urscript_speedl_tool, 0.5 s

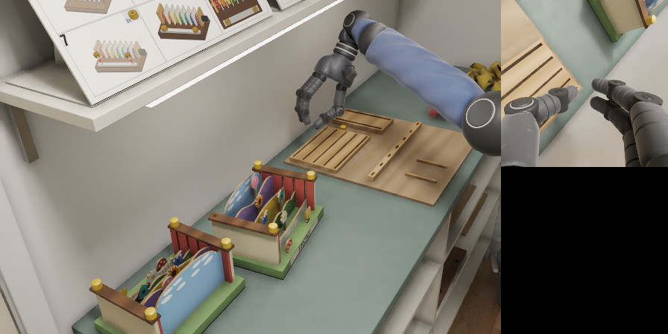R 117 642 1275, -49 82 -31, -82 -55 -17, 18, tips 0 -21 176, 15 20 178, -15 20 178. Base. Camera 1595, -4 52 85, 100 7 0

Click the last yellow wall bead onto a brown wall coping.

speedl(in_tool([-0.172, -0.184, -0.069, 0.08, 0.09, 0.92]), a=5)
rq_move(225)
set_thumb([0.000, 0.000, 0.000])
set_index([0.000, 0.000, 0.000])
set_middle([0.000, 0.000, 0.000])
set_base([0.000, 0.000, 0.000])
